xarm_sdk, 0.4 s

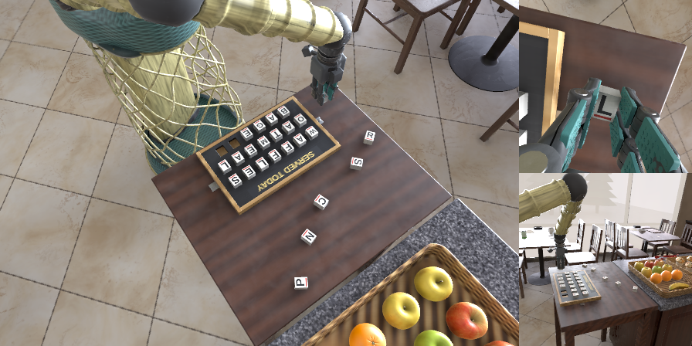R 650 64 917, 0 0 -100, 40 92 0, 23. Base. Camera 950 -596 1768, -31 35 -89, 80 60 -4
arm.set_servo_cartesian([650.2, 63.8, 916.9, -180.0, 0.2, 156.7])
arm.set_gripper_position(178)
base.move(0.0, 0.0, 0.0)

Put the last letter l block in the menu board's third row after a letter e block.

arm.set_servo_cartesian([628.1, 12.6, 952.5, -180.2, 0.3, 124.6])
arm.set_gripper_position(111)
